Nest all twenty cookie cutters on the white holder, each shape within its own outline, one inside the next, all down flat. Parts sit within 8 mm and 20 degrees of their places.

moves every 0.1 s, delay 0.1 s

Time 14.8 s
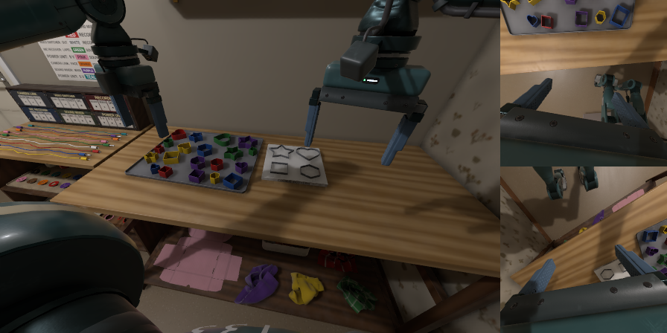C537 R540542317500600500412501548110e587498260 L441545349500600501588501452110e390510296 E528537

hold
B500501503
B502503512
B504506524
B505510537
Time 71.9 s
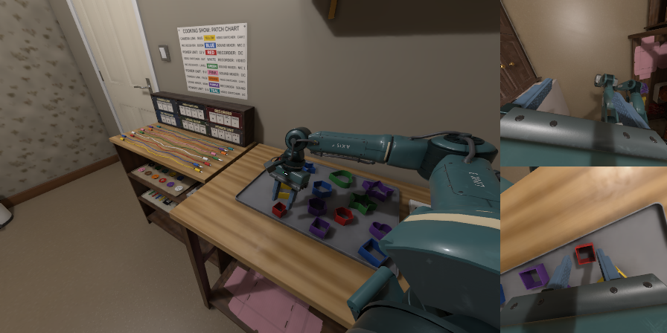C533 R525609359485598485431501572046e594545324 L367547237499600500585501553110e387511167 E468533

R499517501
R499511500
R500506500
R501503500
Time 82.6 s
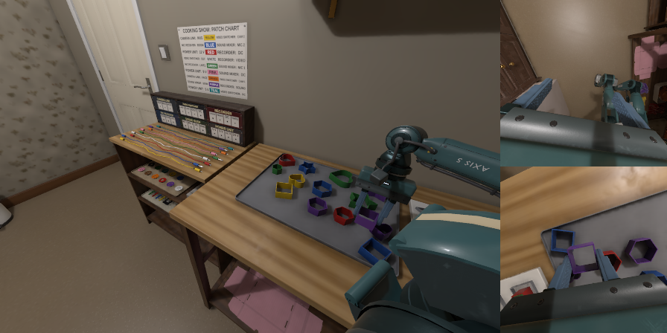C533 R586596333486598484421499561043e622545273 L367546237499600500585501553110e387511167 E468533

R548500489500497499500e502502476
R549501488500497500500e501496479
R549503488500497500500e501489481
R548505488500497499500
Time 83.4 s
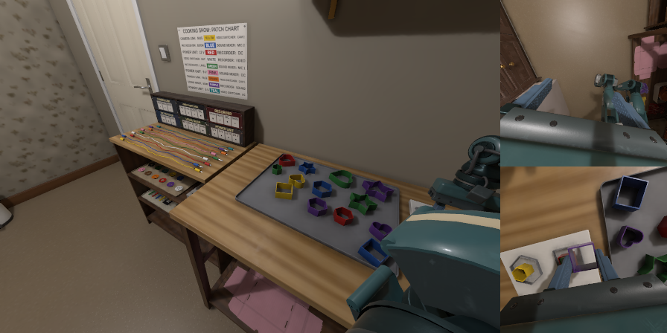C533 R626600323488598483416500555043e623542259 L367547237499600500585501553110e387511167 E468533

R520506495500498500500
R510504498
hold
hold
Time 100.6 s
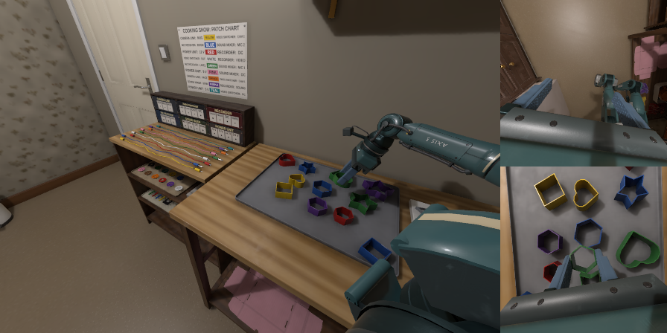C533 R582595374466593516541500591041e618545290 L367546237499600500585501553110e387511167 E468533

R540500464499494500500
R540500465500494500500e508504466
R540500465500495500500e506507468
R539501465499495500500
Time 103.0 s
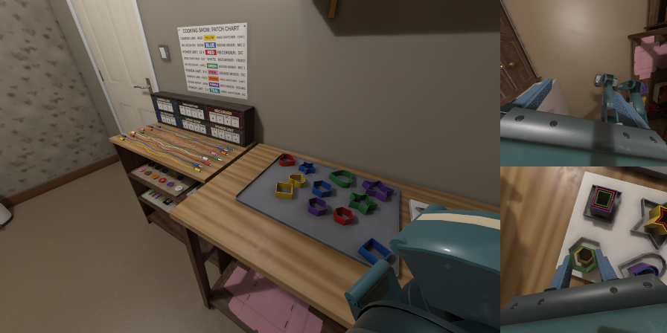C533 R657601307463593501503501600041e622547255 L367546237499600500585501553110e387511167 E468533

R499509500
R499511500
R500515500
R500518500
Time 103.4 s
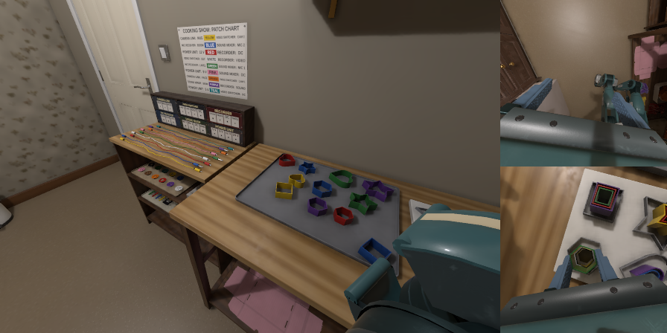C533 R656606306462593501503500600041e622549255 L367546237499600500585501553110e387511167 E468533

R500514501
R500508501
R500503500
hold
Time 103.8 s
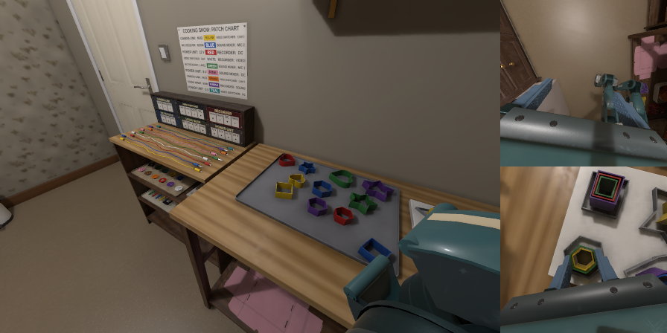C533 R656610307462593501503500600041e622551255 L367546237499600500585501553110e387511167 E468533

hold
hold
R500500500500500500510
R500500500500500500509
hold
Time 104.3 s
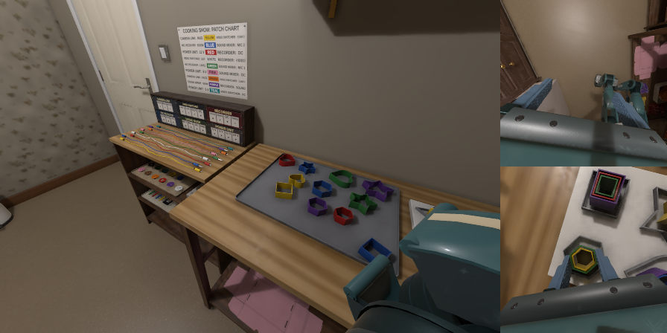C533 R656610307462593501503500600051e622551255 L367546237499600500585501553110e387511167 E468533

hold
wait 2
R500490500
R498479502
R484476509500498500500
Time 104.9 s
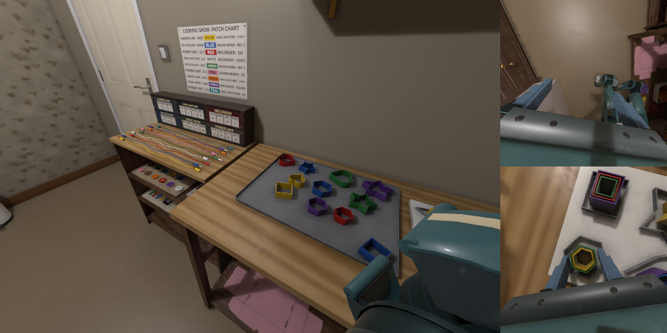C533 R656607307462593501503500600050e622549255 L367546237499600500585501553110e387511167 E468533

R469479517500497500500
R459485523500496501500e500487494
R455491525500495501510e500489498
R453496526500495501500e500498502
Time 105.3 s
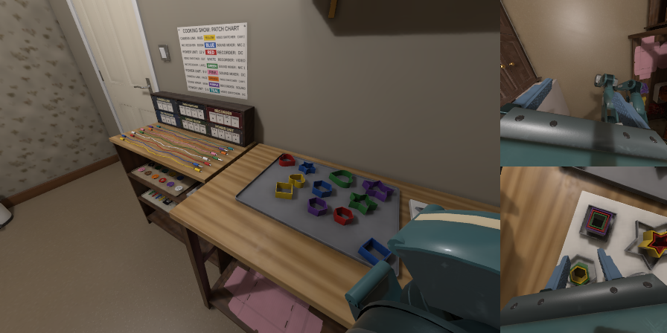C533 R642599315462593499498500600050e622544252 L367546237499600500585501553110e387511167 E468533

R452498527500495500500e501500507
R452499527500494500500e502501514
R452500527500494501500e502501518
R453502527500495501500e501501519
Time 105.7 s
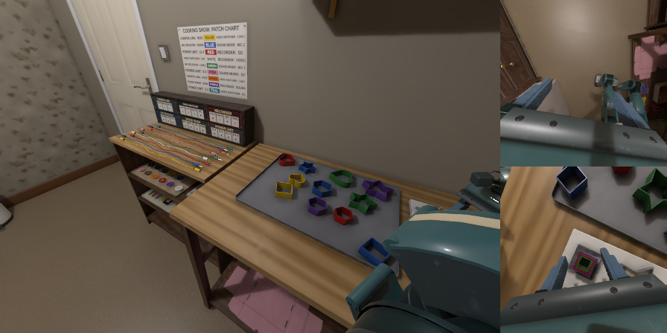C533 R619598328463593495489500599060e623544257 L367546237499600500585501553110e387511167 E468533

R453503526500494500500e501501524
R452503526500494500500e500501526
R452504526500495501500e499501529
R453506526500495501500e497500532
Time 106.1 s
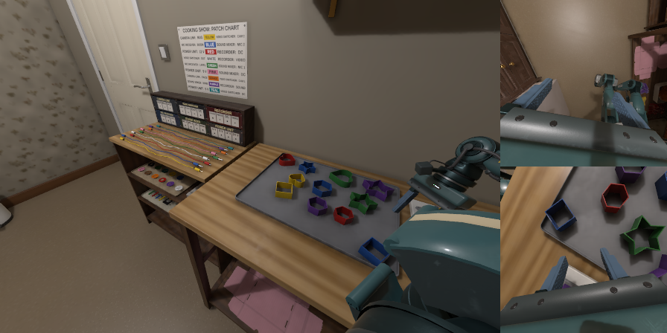C533 R600600338463593492481501598060e623544269 L367546237499600500585501553110e387511167 E468533

R454507526500494500500e495501536
R458508524501494500500e493501536
R464508520501495500500e493501530
R473507515500496500500
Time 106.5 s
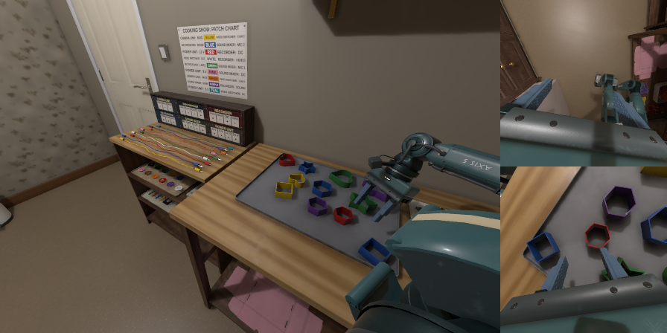C533 R579604350464593489472500596060e620545284 L367546237499600500585501553110e387511167 E468533

R482506511500497500500
R491504506
hold
hold
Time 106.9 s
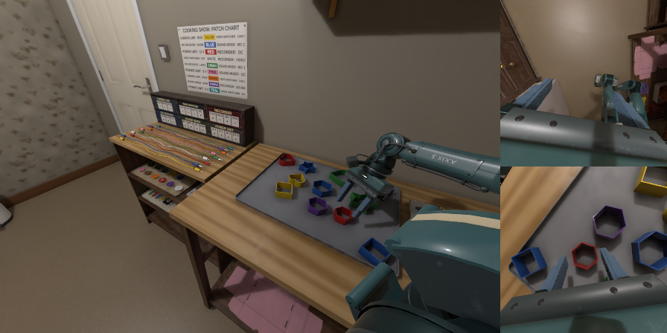C533 R574606353464593488469500595060e619544289 L367546237499600500585501553110e387511167 E468533

hold
R499506499
R499513499500499500500
R500516500
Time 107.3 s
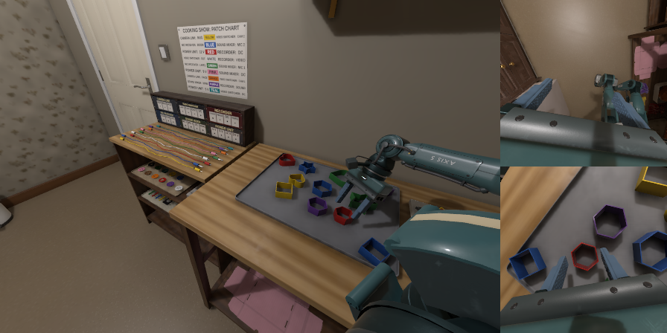C533 R574608352464593488469500595060e619544289 L367546237499600500585501553110e387511167 E468533

R500516500
R500512500
R500506500
R501502500
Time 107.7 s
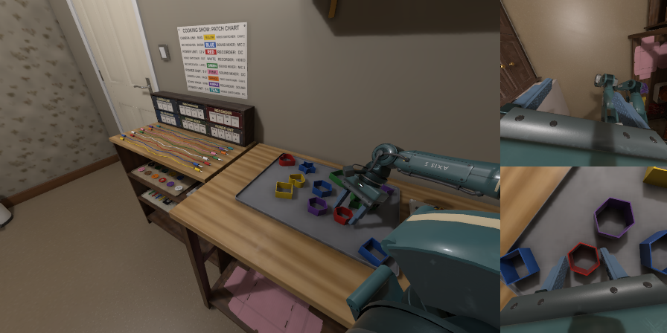C533 R574614352464593488469501595060e618544291 L367546237499600500585501553110e387511167 E468533

hold
R500500500
R500500500500500500481
hold
hold
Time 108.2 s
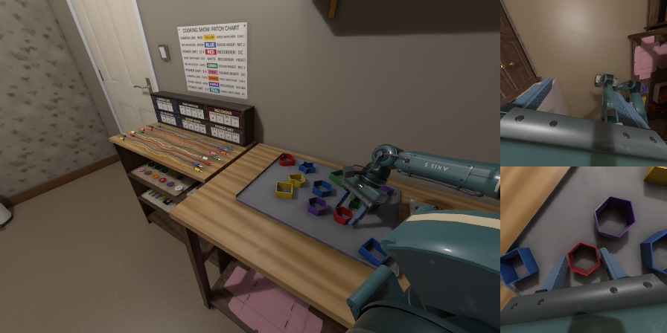C533 R574614352464593488469500595054e618544291 L367546237499600500585501553110e387511167 E468533

hold
hold
hold
R500490500
R501480499
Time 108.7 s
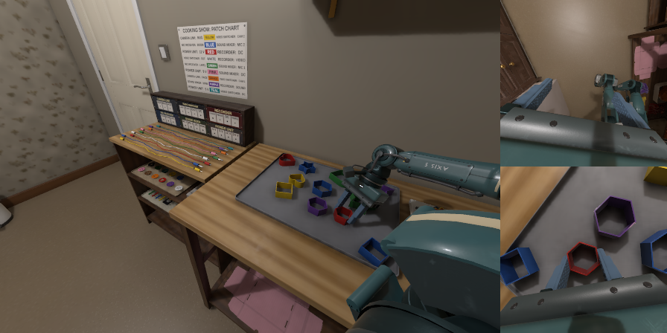C533 R574613352464593488469501595049e618544290 L367546237499600500585501553110e387511167 E468533

R508472495
R516469490
R528474484500501500500e507504474
R538483479500503500500e508504467
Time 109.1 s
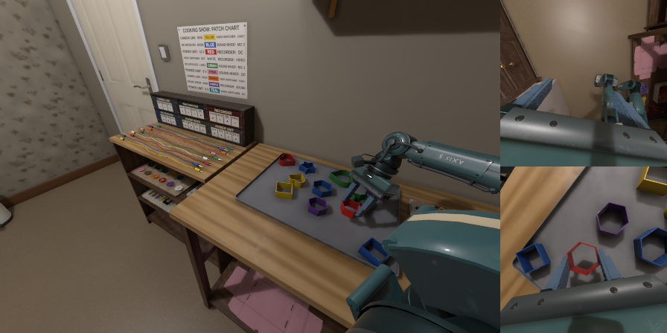C533 R579601349464593488469500595049e621544282 L367546237499600500585501553110e387511167 E468533

R543490476500505500500e507501465
R544493476500505500500e505500466
R543495476499505500500e503500469
R543496476499505500500e501502471
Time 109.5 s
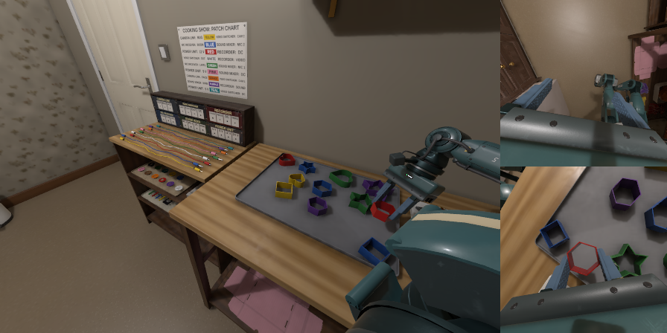C533 R600596338463593491477500597049e623544267 L367546237499600500585501553110e387511167 E468533

R544498475500506500500
R544500475500506500500
R544501476500505499500
R544501476500505499500
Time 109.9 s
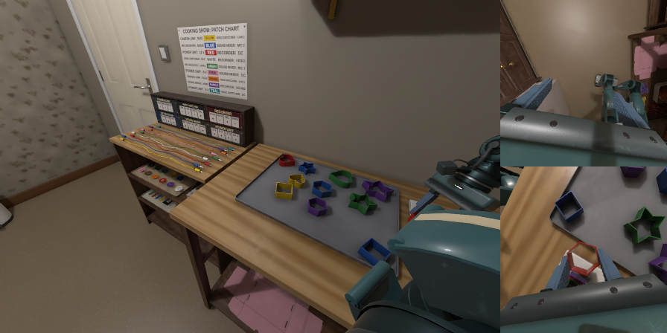C533 R617596328462593494484500599049e623545257 L367547237499600500585501553110e387512167 E468533

R544502476500506500500e499502488
R544503476500506500500
R544505476500506499500
R543506476499506499500
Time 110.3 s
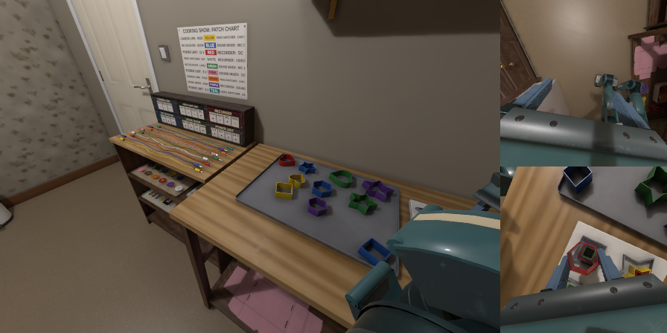C533 R639597316462593498494499600049e622545252 L367547237499600500585501553110e387511167 E468533

R539508478499506499500
R534508482500505499500
R526507486500504499500
R518506491500503499500
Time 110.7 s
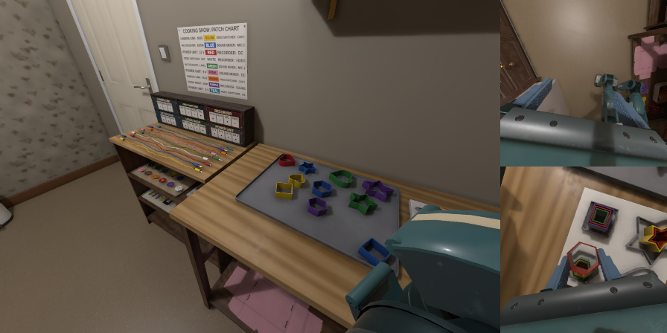C533 R654600308462593501502500600049e622545253 L367547237499600500585501553110e387511167 E468533

R509504496
hold
R500500500
hold
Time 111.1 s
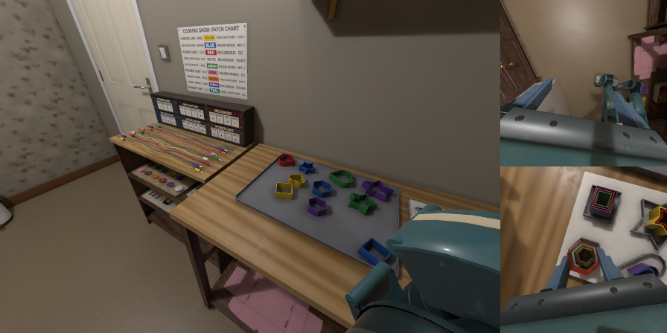C533 R656601307463593501503500600049e622545254 L367547237499600500585501553110e387511167 E468533

hold
R500502499500501501500
R501504499499501502500
R501508500
R500511501
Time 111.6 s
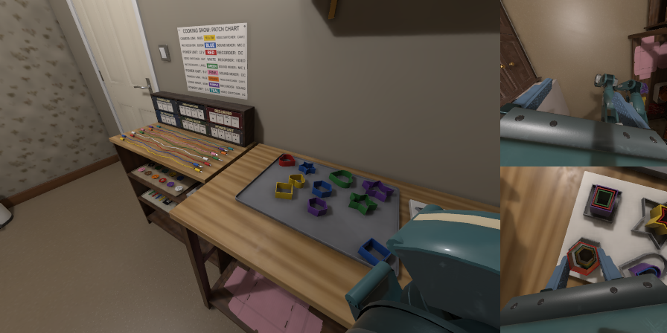C533 R657602306461592501504501600049e622546255 L367547237499600500585501553110e387511167 E468533

R500515501e499512501
R500518500e500512502
R500514500500499500500
R500508500
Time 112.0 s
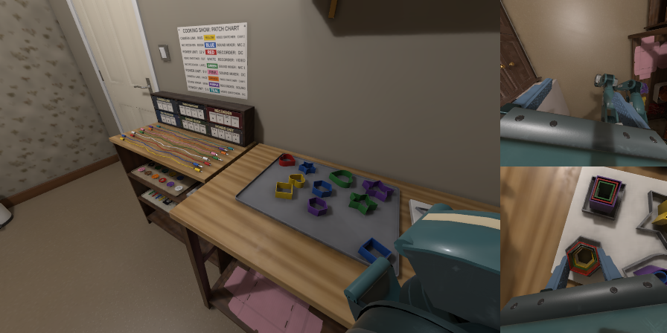C533 R656609306461592501504501600049e622550256 L367546237499600500585501553110e387511167 E468533

hold
R500501500
hold
hold
R500500500500500500510
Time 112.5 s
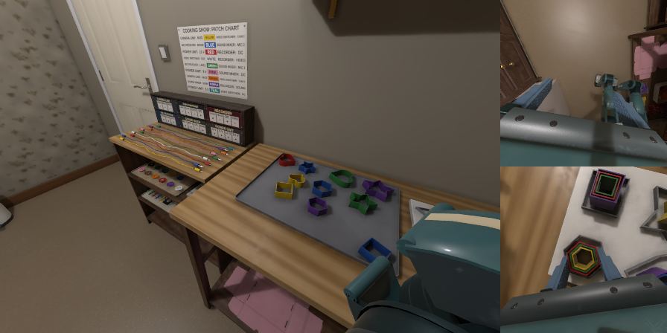C533 R656610307461592500503501600049e622550256 L367546237499600500585501553110e387511167 E468533

R500500500500500500509
hold
hold
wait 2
R500490500
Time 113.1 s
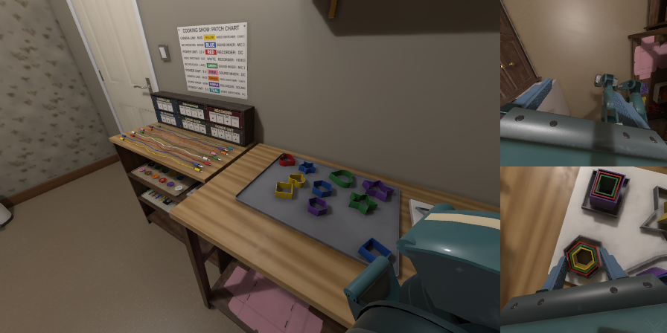C533 R656610307461592500503501600058e622550256 L367546237499600500585501553110e387511167 E468533

R497480502
R484477509500499500500
R470480516500498500500
R461486522500497500500
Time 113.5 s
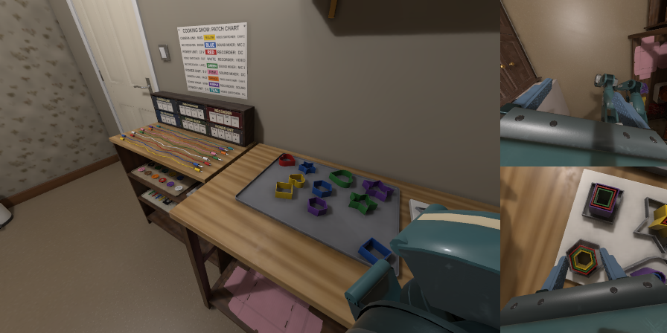C533 R652602309462592500502501600058e622546253 L367546237499600500585501553110e387511167 E468533

R456491525500496500510e500502498
R454495526500495501500
R454497526500495501500
R453498526500495500500
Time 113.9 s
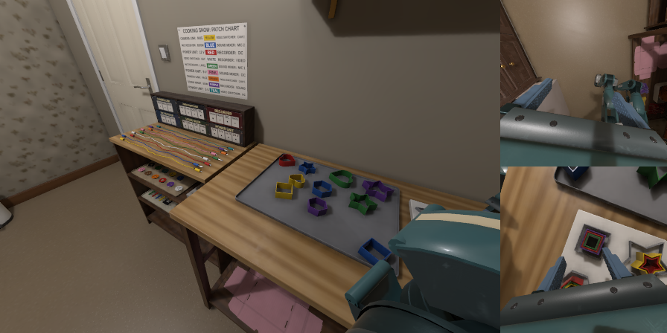C533 R633599320462592498496501600068e622546254 L367546237499600500585501553110e387511167 E468533

R453499525500495500500
R454500525501495501500e501504516
R454500526501495501500e501504521
R454501526500495500500e500502525
